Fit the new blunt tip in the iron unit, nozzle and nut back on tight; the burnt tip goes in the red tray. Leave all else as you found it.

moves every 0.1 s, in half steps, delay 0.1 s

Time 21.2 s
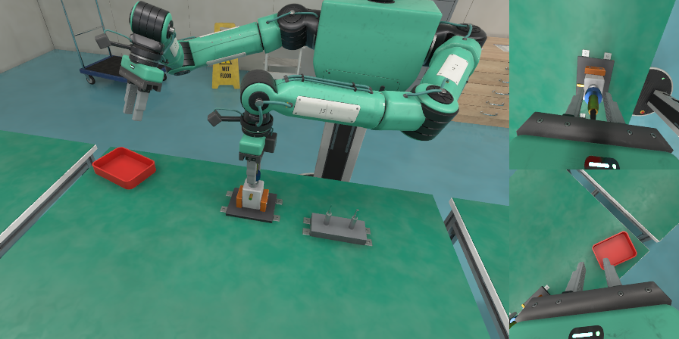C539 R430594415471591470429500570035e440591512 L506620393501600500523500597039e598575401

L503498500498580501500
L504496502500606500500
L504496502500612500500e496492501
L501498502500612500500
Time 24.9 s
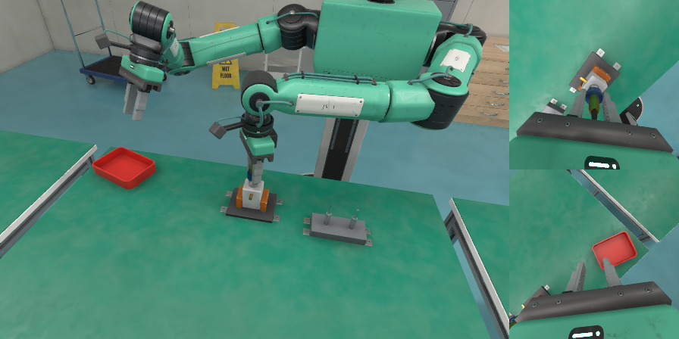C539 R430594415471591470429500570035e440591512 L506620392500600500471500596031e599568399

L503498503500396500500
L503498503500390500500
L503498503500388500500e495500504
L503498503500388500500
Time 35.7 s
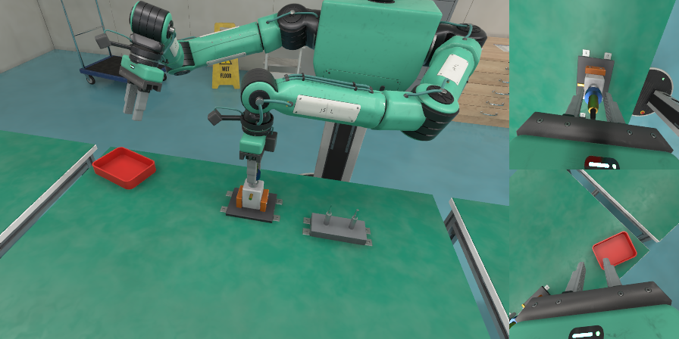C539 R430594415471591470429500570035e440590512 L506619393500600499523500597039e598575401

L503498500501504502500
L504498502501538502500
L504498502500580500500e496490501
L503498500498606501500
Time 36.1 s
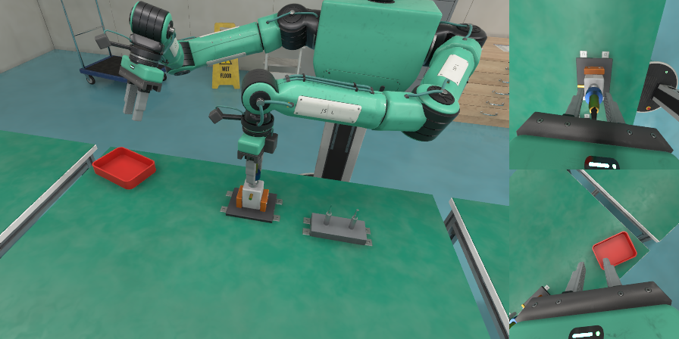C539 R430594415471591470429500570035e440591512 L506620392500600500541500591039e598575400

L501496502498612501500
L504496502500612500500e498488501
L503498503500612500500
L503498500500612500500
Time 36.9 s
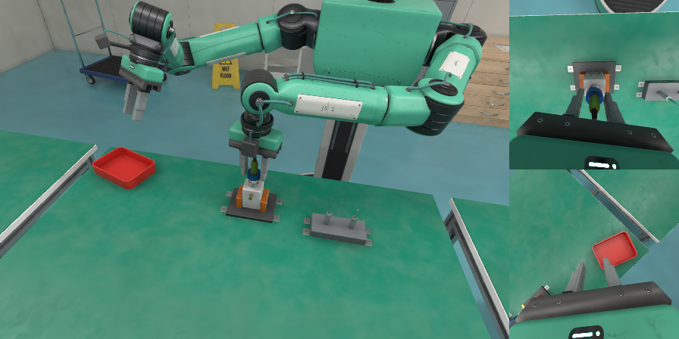C539 R430594415471591470429500570035e440590512 L506620392500600500589500454039e599571400

L504496502500612500500
L503498500499612498500e495490504
L501498502499612498500
L501496502500612500500
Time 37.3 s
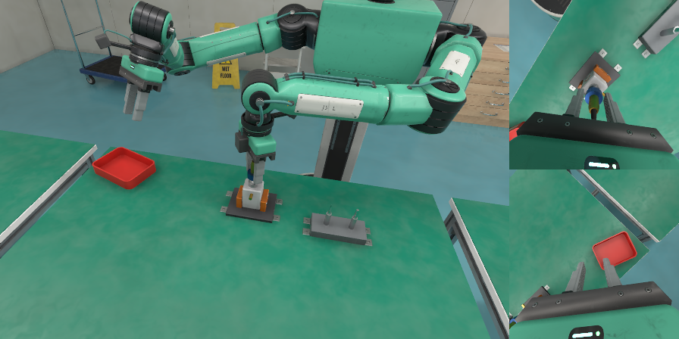C539 R430594415471591470429500570035e440591512 L506620392500600500526500403039e599570400

L503496503500612500500
L504498502498612501500e496494501
L504500502498612501500
L503498500500612500500
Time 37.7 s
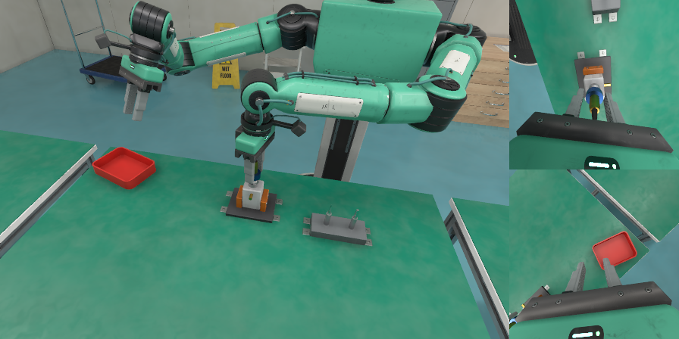C539 R430594415471591470429500570035e440591512 L506620392500600500447500415039e599569400

L501498502500612500500e491498505
L501498502500612500500
L504498502498610501500e496496501
L504498502498610501500
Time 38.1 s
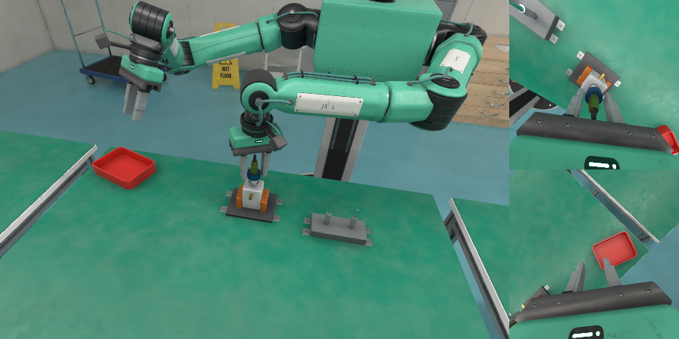C539 R430594415471591470429500570035e440590512 L506620392501600500402501481039e599568400

L503496500498612501500
L501498502500612500500e495492504
L503498503500612500500
L503496500500612500500
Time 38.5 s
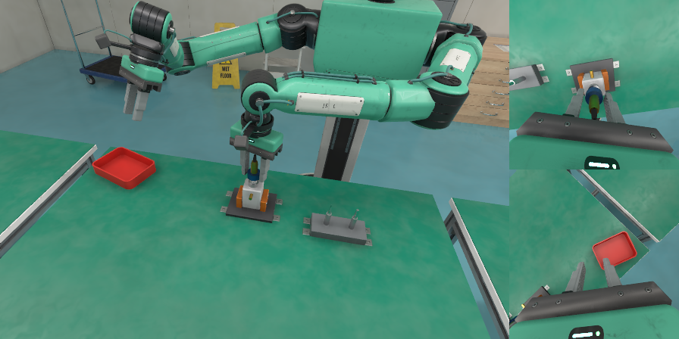C539 R430594415471591470429500570035e440591512 L506620392500600500419500559039e599567399

L503498500500608500500
L503500503498574501500
L503498503498532501500
hold
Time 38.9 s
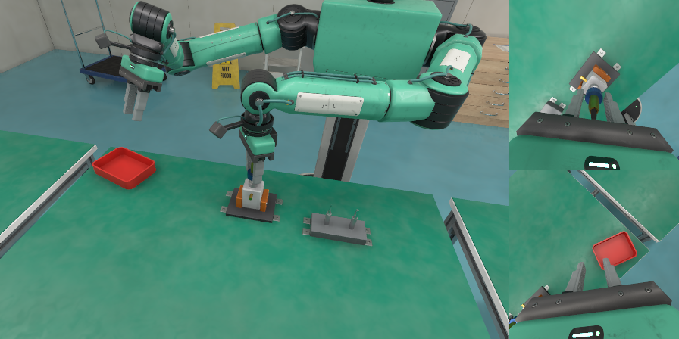C539 R430594415471591470429500570035e440591512 L506620392500600500470500596039e599567399

L503498500500500500484
hold
hold
hold
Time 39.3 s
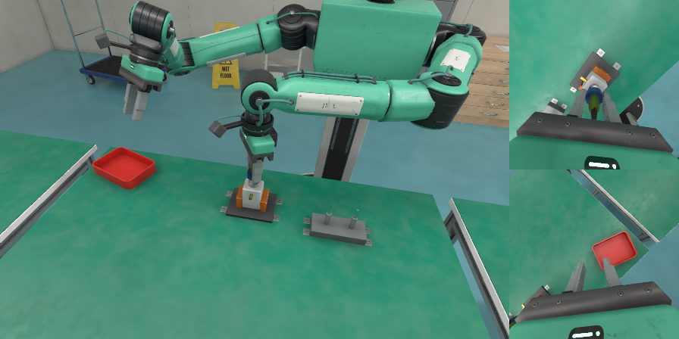C539 R430594415471591470429500570035e440591512 L506620392500600500471501596031e599567399

L504498502500496500500
L504498502500466500500e497494503
L504498502501426502500
L503496503501400502500
L503496503502394499500
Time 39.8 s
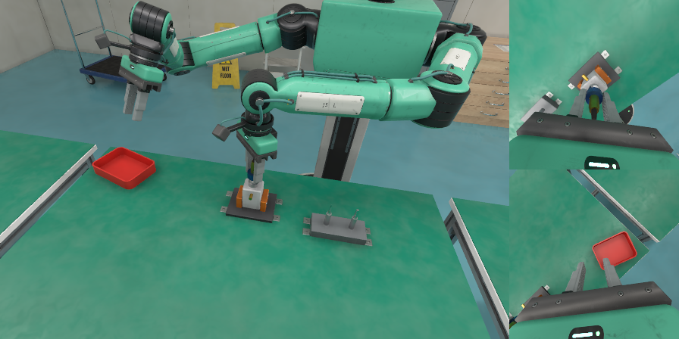C539 R430594415471591470429500570035e440590512 L506620392500600499448500585031e599567399

L503496503503396500500e491504505
L503496503501396502500
L504496502500394500500
L504496502500394500500e497498503
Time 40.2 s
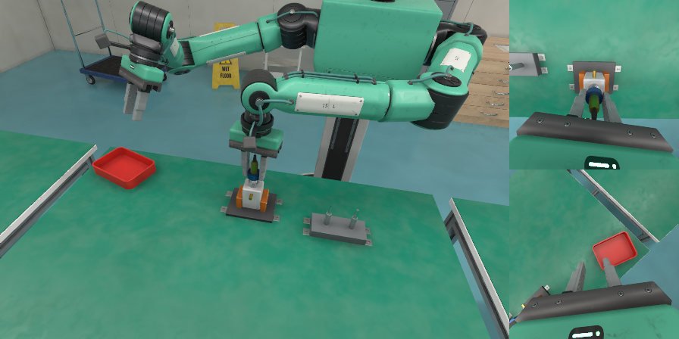C539 R430594415471591470429500570035e440590513 L506620392500600500403500524031e599568399

L503494503500396500500
L503494503500396500500
L503494503501394502500
L503494503501394502500
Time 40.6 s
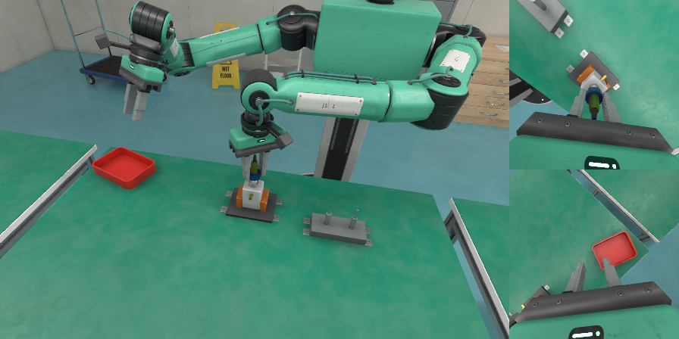C539 R430594415471591470429500570035e440591512 L506620392500600500414500450031e599568399

L501494502500396500500e497500505
L503496500500398500500
L503496500500430500500
L504500502500470500500
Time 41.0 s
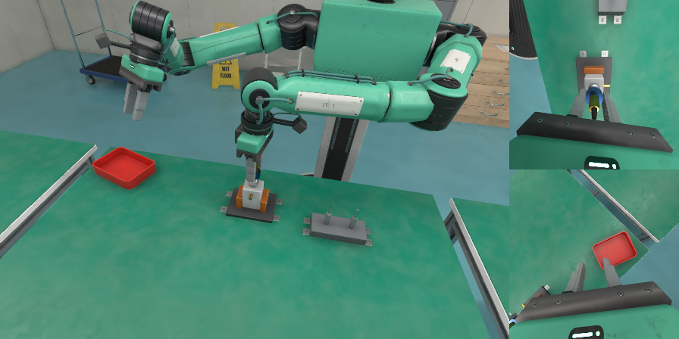C539 R430594415471591470429500570035e440591512 L506619392500600500473500404031e599568400

hold
hold
hold
L501500502500500500510
L501500502500500500508
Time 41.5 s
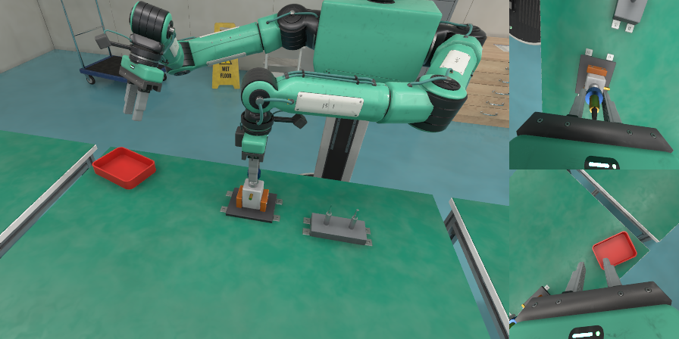C539 R430594415471591470429500570035e440591512 L506619392500600500486500401031e599569400

hold
hold
L504498502501508502500
L503498500500546500500
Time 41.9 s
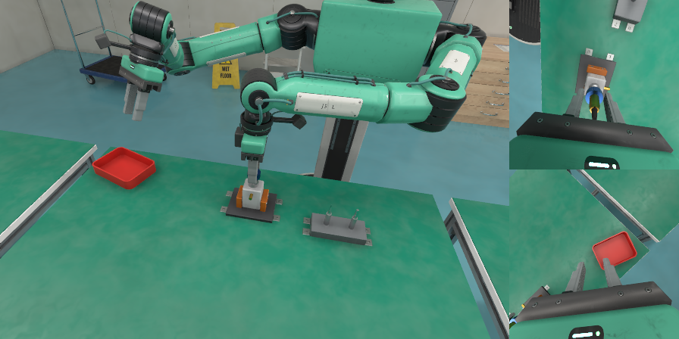C539 R430594415471591470429500570035e440591512 L506619392500600500486500401039e599569400

L503498500500586500500e495496504
L503498503500606500500
L504498502498608501500
L504498502498610501500e496496501
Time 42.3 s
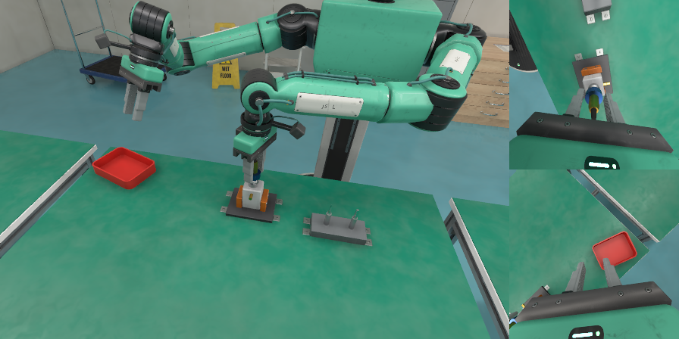C539 R430594415471591470429500570035e440590512 L506619392500600500438500421039e599568400

L503498500500610500500
L501498502500610500500
L503498503498610501500e496496501
Re502504496 L504496502498610501500
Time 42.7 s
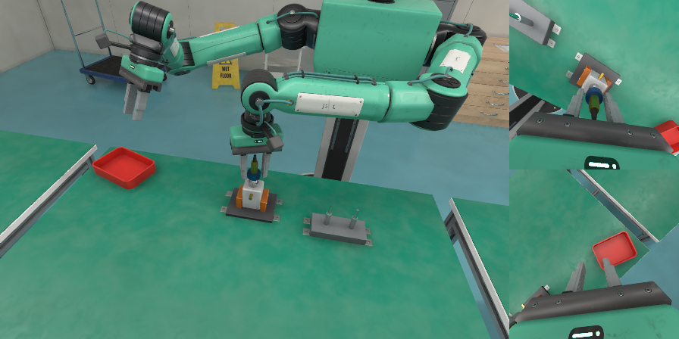C539 R430594415471591470429500570035e440591512 L506620392500600500400500490039e599568400

L503496500498602501500
L501496502498566501500
L501498502495530504500
L503494500492514509500
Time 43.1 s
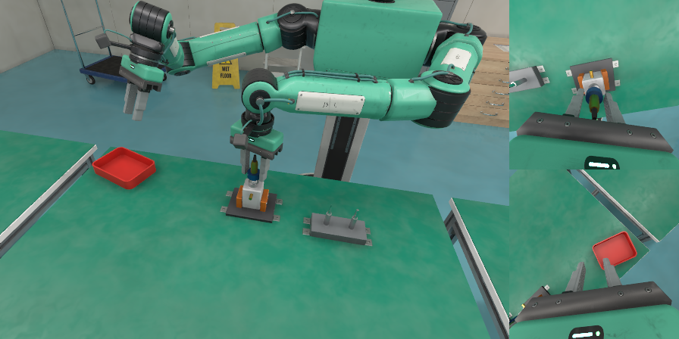C539 R430594415471591470429500570035e440591512 L506619392500600499417500555039e599567399

L503492500488514513500
L502490499485518516500
L500488500482522518500
L502486499482522518500
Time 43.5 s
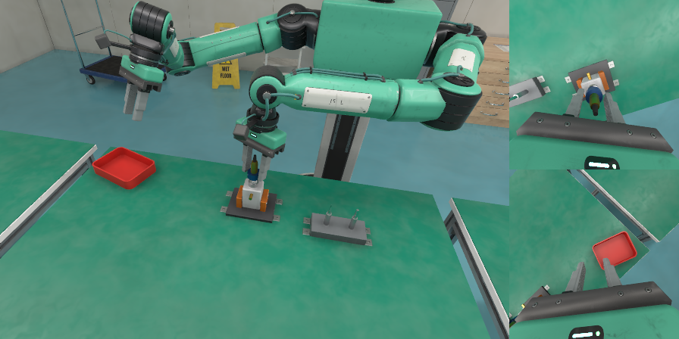C539 R430594415471591470429500570035e440591512 L506618392491599492424498565039e604566396

L500486500482522518497
L500486500481524521500
L500486500481524521500
L500488500483520517500
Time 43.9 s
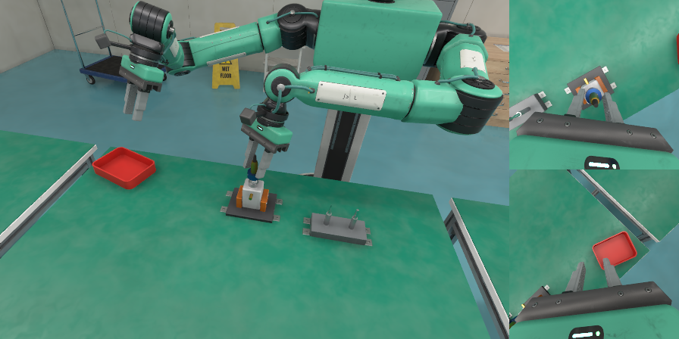C539 R430594415471591470429500570035e440591512 L505616392474595481437498577036e612566392

L500490500486516515500
L501492502491512511500
L501494502495508507500
hold
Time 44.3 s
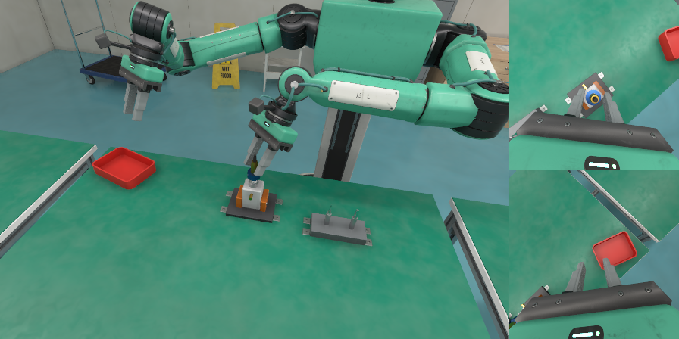C539 R430594415471591470429500570035e440591512 L505614392461589476447500585036e618566389

hold
hold
L503498503500500500494
L503498500
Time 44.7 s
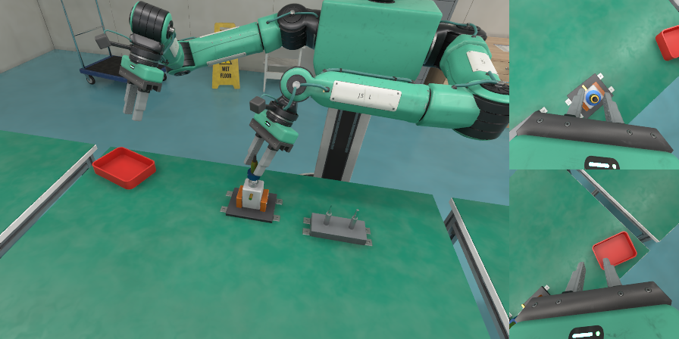C539 R430594415471591470429500570035e440591512 L505614392460588476448500586034e618566389

hold
hold
L503498503500500500494
hold
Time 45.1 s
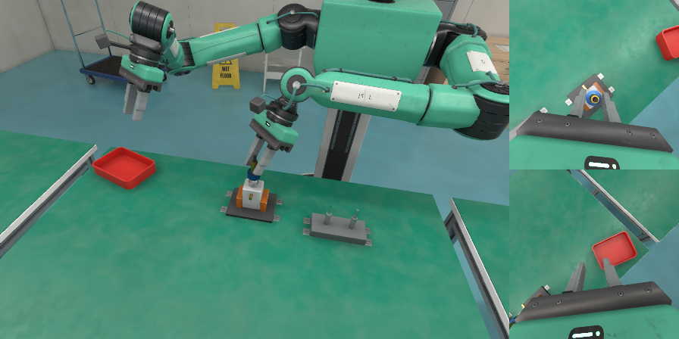C539 R430594415471591470429500570035e440591512 L505614391460589476448500586024e618566389

L504496502500500500485
L503496500
hold
hold
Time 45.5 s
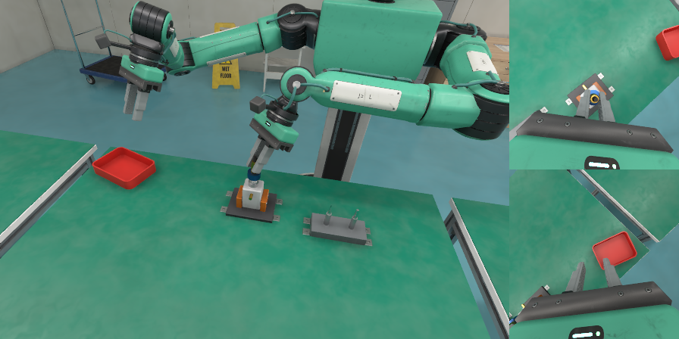C539 R430594415471591470429500570035e440591512 L505614391460589476448500586016e618566389

hold
L503490503498500501504
L503480503
L503470500
L503462500
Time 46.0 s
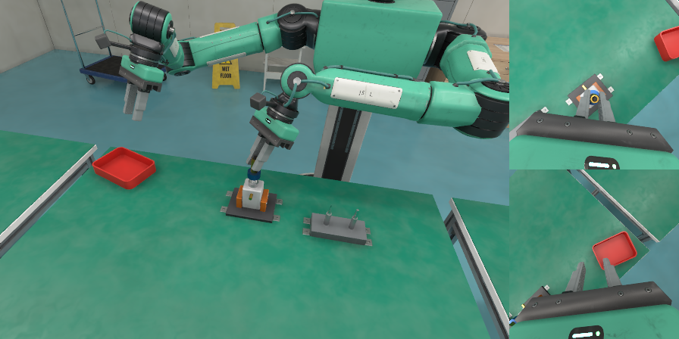C539 R430594415471591470429500570035e440591512 L505611392460588476448500586016e618565389

L504452502
R504496502 L503444503
R510496499e499494498 L503428503e494458505
R520496496500496500500e497488497 L509416498
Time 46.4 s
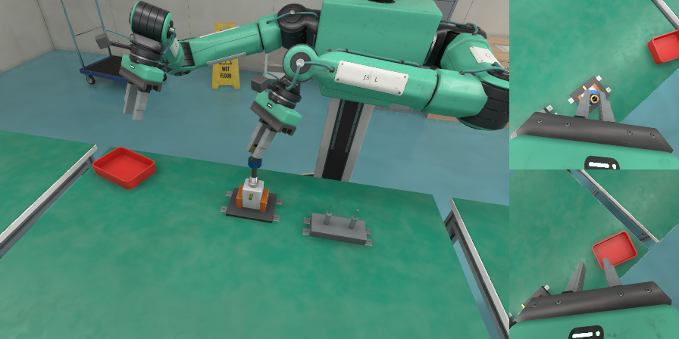C539 R431594415471591470429500570035e440591512 L505601392460588476448500586016e618561389

R539494490498492501500e498488494 L531422478500494500500
R558494484500488500500 L557444456500488500500
R578492477500484500500e502494472 L575478440500484500500
R594494472500480500500e504492462 L584506435502482499500
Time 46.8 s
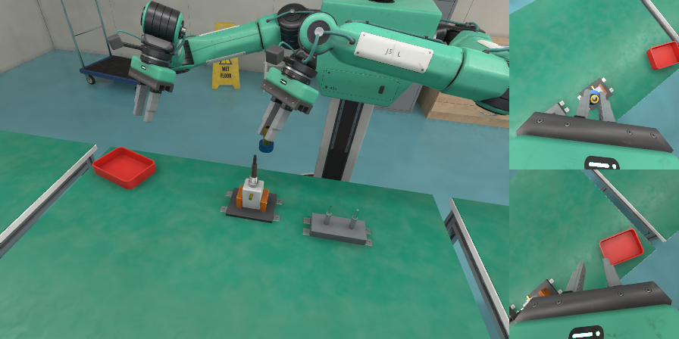C539 R440593412473591468424500565035e440589511 L512587385461588473444500583016e623552388

R601492471500480500500e505488456 L587518433502482499500
R604492471500478500500e508488448 L587518433500482500500
R606492470500478500500e508484448 L587518433500480500500
R606492470500478500500e511484443 L587520433500480500500
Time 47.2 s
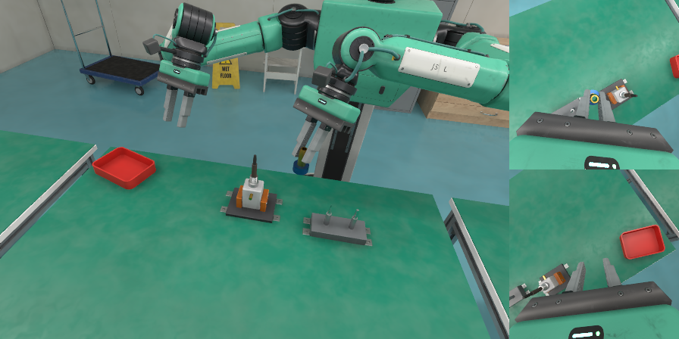C539 R461592406477591464415500553035e441586502 L530591370465589469433500574016e639554384

R604492468500478500500e513482441 L586520434500482500500
R606492470502478499500e518482435 L586518434500482500500
R606492470500478497500e520486435 L587516433500482500500
R604494471499478498500e523480435 L587518433500482500500
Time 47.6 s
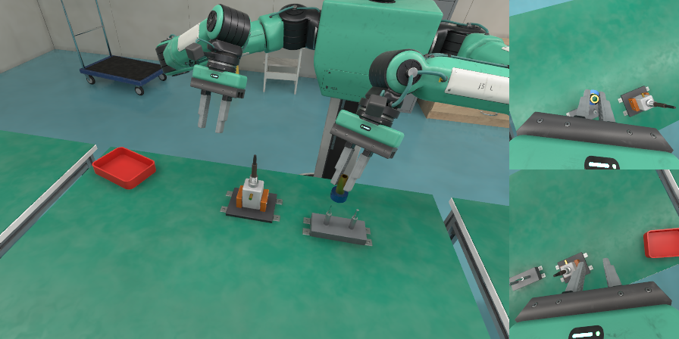C539 R483591399483591462408500539035e443582490 L548596356470589465423500564016e655557382

R597500472500478500500e523486441 L587520433500482500500
R585510477500480500500e527500445 L587518433499480498500
R564530482500486500500e521516463 L587518433499480498500
R541544489 L584518435500482500500
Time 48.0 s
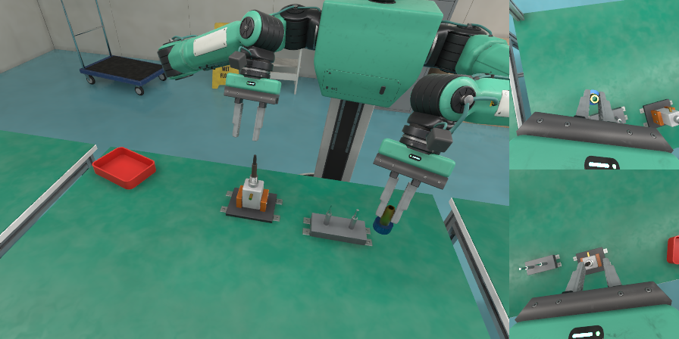C539 R502593393489591460403500524035e448580477 L566600341476589461415500553016e668560383

R519552497499498498500 L575516443500484500500
R508552501 L565512452500486500500
R503542503 L545508466500490500500
R500526503 L527504479500494500500
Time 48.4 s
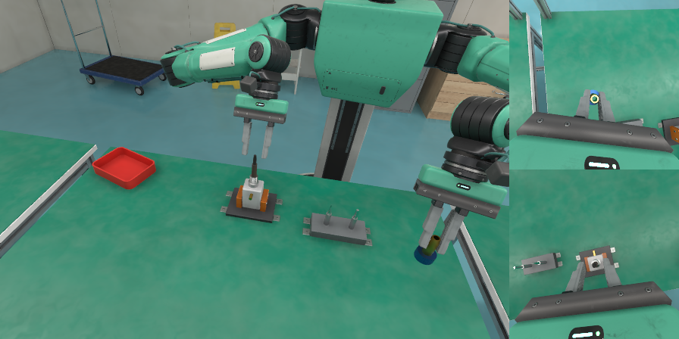C539 R506604392491591459403500523035e450585476 L581604329480589459410500543016e678563385

R500510503 L513500491
hold
hold
L501498504
hold
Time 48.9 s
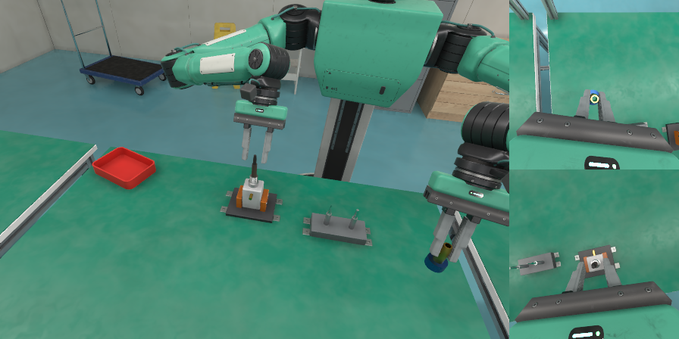C539 R506606392491591459403500523035e450587477 L583604327481589458409500542016e680563385

hold
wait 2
R501498502 L498498501
hold
hold
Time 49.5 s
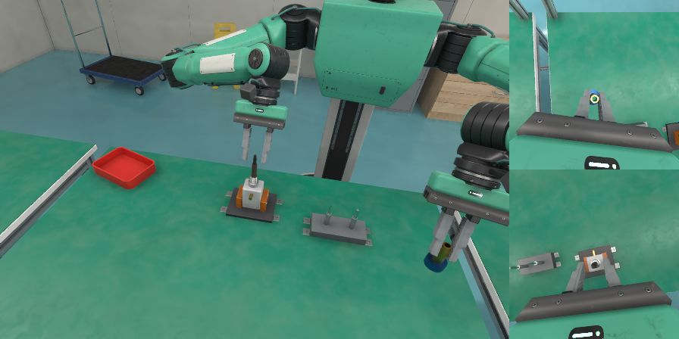C539 R506606392491591459403500523035e450587477 L583604327481589458409500542016e680563385

hold
R501506502500500500497
R503518500
R502530499
R502536499500500500494
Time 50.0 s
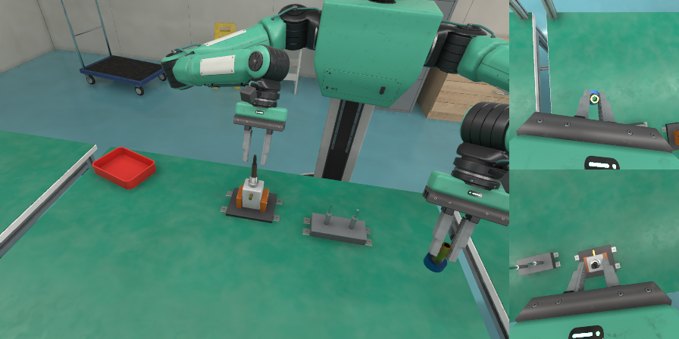C539 R506608391491591459403500523032e450587478 L583604327481589458409500542016e680563385

R503532500
R501522502
R501510502
hold
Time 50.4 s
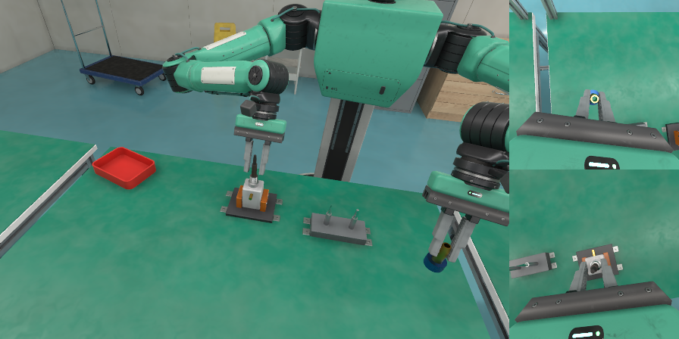C539 R506615391491591459403500523026e450590479 L583605327481589458409500542016e680563385

hold
R501498502500500500481
hold
hold
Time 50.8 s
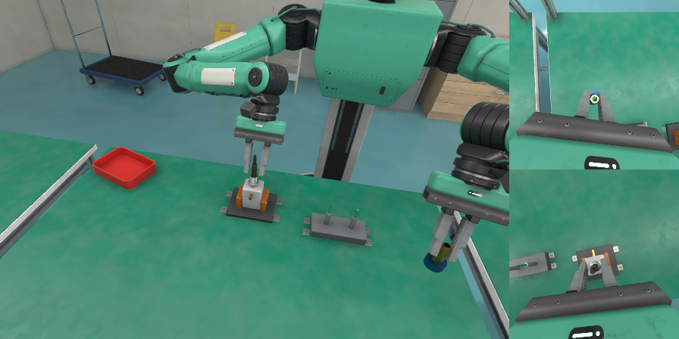C539 R506616391491591459403500523025e450591479 L583604327481589458409500542016e680563385

hold
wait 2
R501486502
R501472502
R500450503
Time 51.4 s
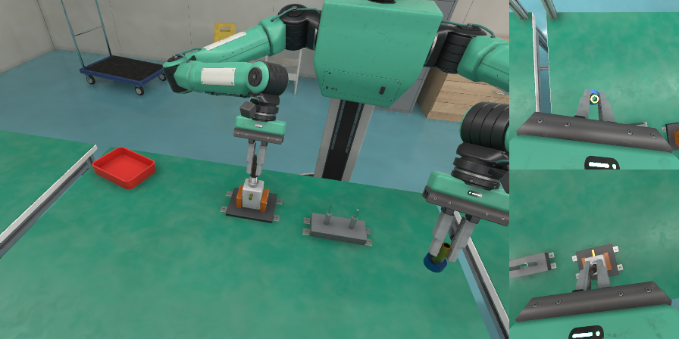C539 R506615391491591459403500523011e450590479 L583605327481589458409500542016e680563385

R494434505498500501500
R464438513497504503500
R430456520494506502500
R404484527491508502500
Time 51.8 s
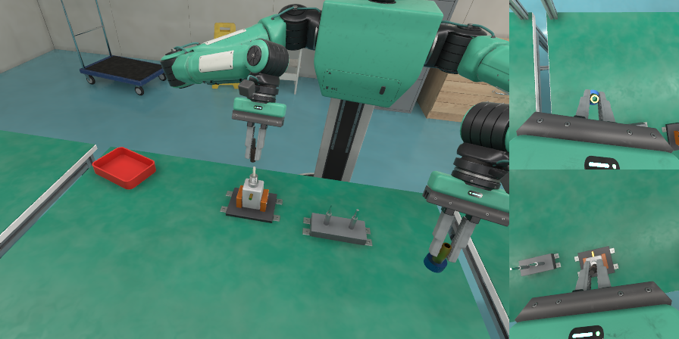C539 R503603392489590458403500524011e449585479 L583605327481589458409500542016e680563385

R394504530490510503500
R394514530490510503500
R396516529491510505500
R394516530491510505500
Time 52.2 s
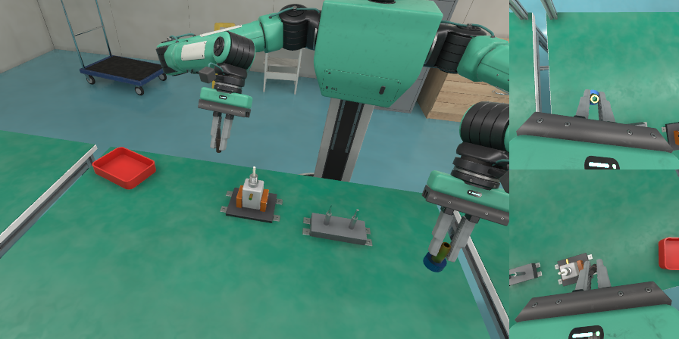C539 R482603398485587453405500530011e441584497 L583604327481589458409500542016e680563385

R394516530490510503500
R396520529490510503500e488482584
R397524531491510505500e491478582
R399528529491510505500
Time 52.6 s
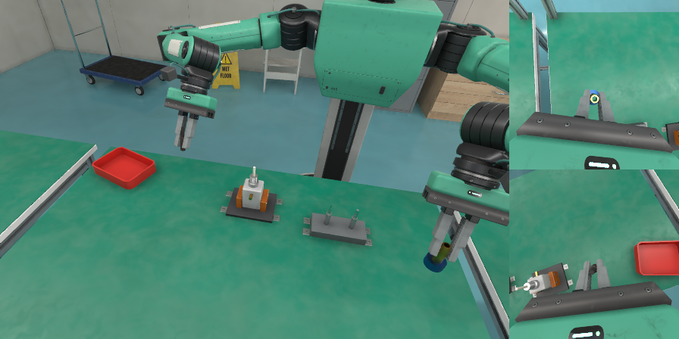C539 R459607404479583449407499537011e438581517 L583604327481589458409500542016e680563385

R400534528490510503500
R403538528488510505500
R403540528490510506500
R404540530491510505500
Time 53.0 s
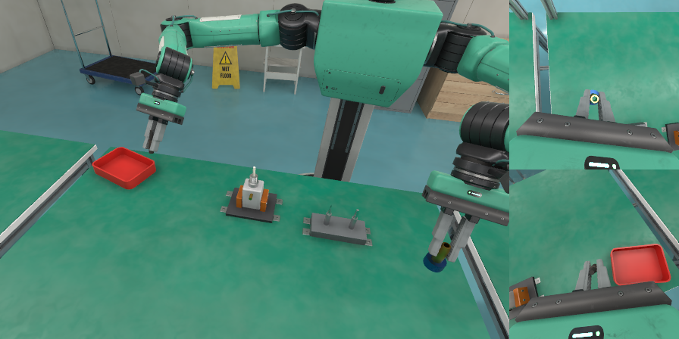C539 R437615409473579445410499544011e438576532 L583604327481589458409500542016e680563385

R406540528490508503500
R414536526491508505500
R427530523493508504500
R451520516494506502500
